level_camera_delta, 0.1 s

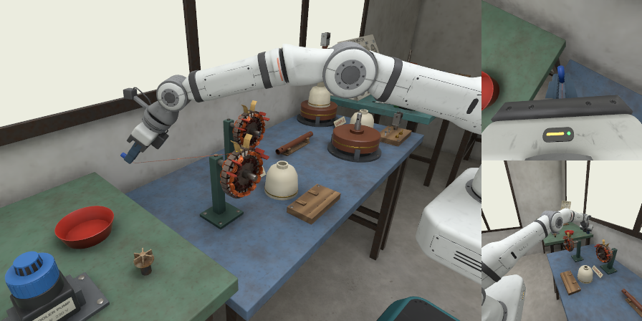R -292 362 718, -63 77 11, 16 0 99, 11. Base. Camera 1267, -1 47 88, 100 2 0

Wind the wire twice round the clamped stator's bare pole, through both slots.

R498493492500499501490 B500500500
